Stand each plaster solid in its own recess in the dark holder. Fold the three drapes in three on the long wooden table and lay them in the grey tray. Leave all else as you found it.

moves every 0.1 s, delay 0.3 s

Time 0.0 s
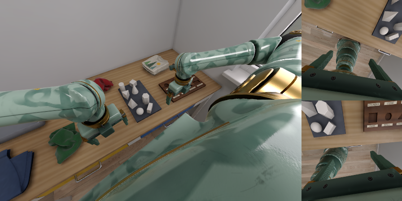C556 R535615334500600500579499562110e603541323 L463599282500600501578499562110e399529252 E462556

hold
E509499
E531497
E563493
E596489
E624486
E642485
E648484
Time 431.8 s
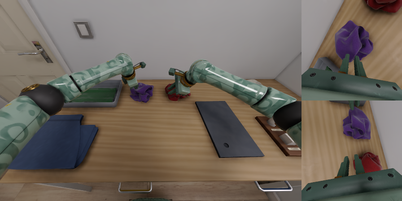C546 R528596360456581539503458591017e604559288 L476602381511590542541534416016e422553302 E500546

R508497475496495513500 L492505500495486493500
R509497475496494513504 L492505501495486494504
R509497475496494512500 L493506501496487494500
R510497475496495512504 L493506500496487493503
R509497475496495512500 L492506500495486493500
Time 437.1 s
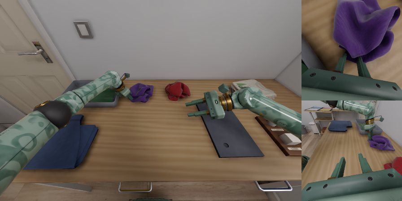C546 R542592325411544512500475597040e627566256 L464626380528592528570501428032e422566298 E500546

hold
hold
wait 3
L499502499500500501494
L498502500
L498502501500500500494
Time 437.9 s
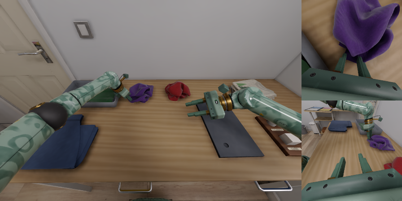C546 R542592325411544512500475597040e627566256 L463626379528592528570500428032e420567297 E500546

L498502502
L498502502499500500495
L498502501
L498502501500500501493
L498502501
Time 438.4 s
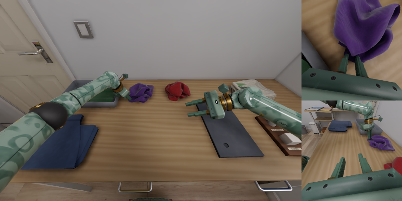C546 R542592325411544512500475597040e627566256 L462626380528592528570500428017e421567298 E500546

L498502501500500500497
L498502501
L499502501500500500495
hold
hold
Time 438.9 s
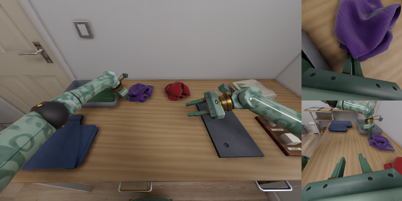C546 R542592325411544512500475597040e627566256 L461626381528592527570500428005e421566298 E500546

L500503500
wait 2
L501493499
L502484498
L506472496501502500500
L510464494502504501500
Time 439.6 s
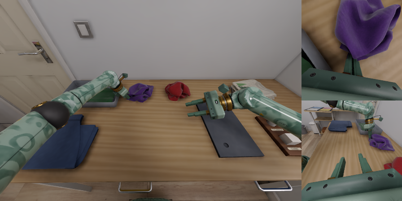C546 R542592325411544512500475597040e627566256 L461626381528592528570500428002e421566298 E500546

L513460494504507501500
L514461494506509502500
L516461494507511502500
L516461493506511502500
L516461491506511502500
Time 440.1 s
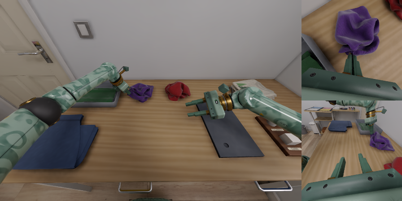C546 R542592325411544512500475597040e627566256 L465610379528591530564505424002e415560298 E500546

L516462490507511502500
L515462488507511501500
L514462486506511501500
L513464484506511502500e492483500
L512464482507511502500
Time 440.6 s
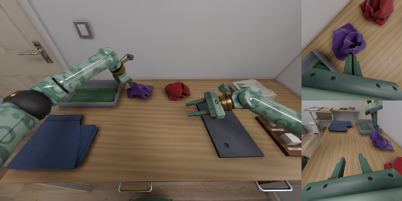C546 R542592325411544512500475597040e627566256 L474590374531588535548518414002e412554299 E500546

L511465480506511502500
L511465478506511502500
L511465478506511502500
L511464478507511502500
L511465478507511502500
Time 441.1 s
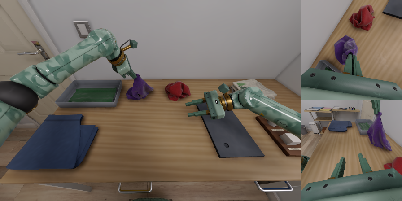C546 R542591325411544512500475597040e627565256 L480571365535585539529530409002e408545298 E500546

L511465477506511502500
L511466476506511502500
L511468475506511502500
L510470473505508501500
L509471471503505501500
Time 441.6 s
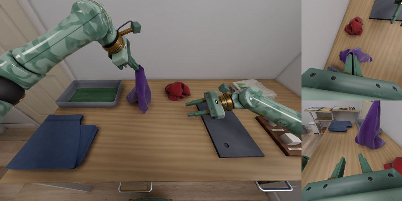C546 R542591325411544512500475597040e627566256 L486552353540581542510542410002e406537298 E500546

L509473469
L509476468
L508480471
L507483475
L505487480
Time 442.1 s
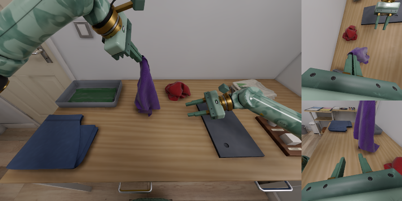C546 R542591325411544512500475597040e627566256 L491537338543579543500548412002e405526296 E500546

L504491485
L502495492
hold
hold
hold
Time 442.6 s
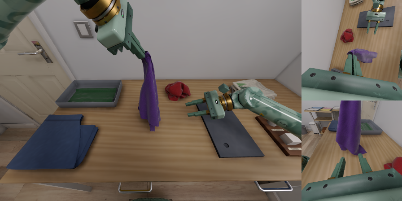C546 R542591325411544512500475597040e627566256 L494530328543579543500548412002e406519295 E500546

R500498499 L499498499
R500492499e496502498 L499492498e498490496
R500484499e492501496 L500483498501500500500e497477491
R500476499e490497495 L500475497e498469488
R500472499e491492496 L500472498e499468489
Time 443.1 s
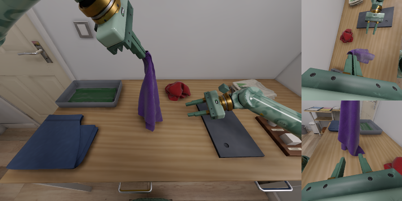C546 R542591325411544512500475597040e627566256 L494530327543579543500547412002e406518294 E500546

R499473500e492489497 L500474500e500471490
R499477500e492488498 L500476500e500474492
R500479500e492488498 L500479500e500477493
R500481500e492489497 L500481500e500479494
R500486500e491490497 L500486501e499482495
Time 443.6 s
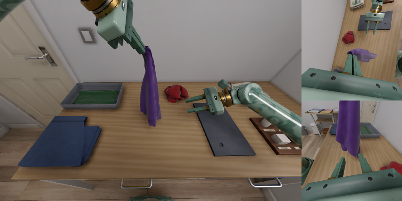C546 R542589330411544512500475597040e622573259 L494528332543579543500548412002e406513294 E500546

Re492496498 Le499489497
R500499500
hold
L500499501
hold
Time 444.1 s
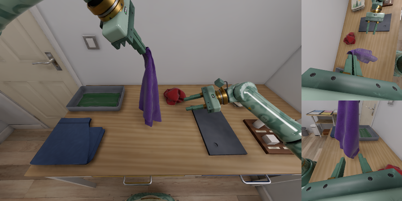C546 R542593334411544511500475597040e619579261 L494531336543579543500548412002e405515296 E500546

hold
hold
hold
hold
hold
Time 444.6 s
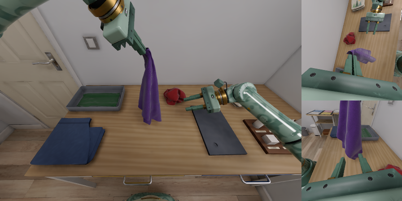C546 R542592334411544512500475597040e619579261 L494531336543579543500548412002e405515295 E500546

hold
hold
hold
hold
hold
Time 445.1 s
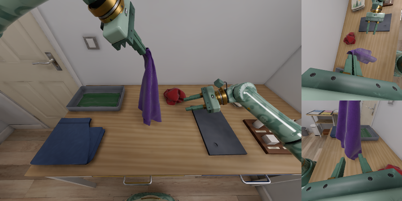C546 R542592334411544512500475597040e619579261 L494531336543579543500548412002e405515295 E500546

hold
hold
hold
hold
hold
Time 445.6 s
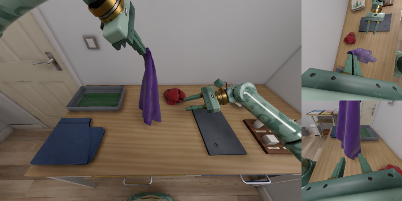C546 R542592334411544512500475597040e619579261 L494531336543579543500548412002e405515295 E500546

hold
hold
hold
hold
hold
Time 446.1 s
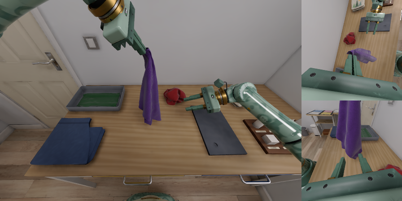C546 R542592334411544512500475597040e619579261 L494531336543579543500548412002e405515295 E500546

hold
hold
hold
hold
hold
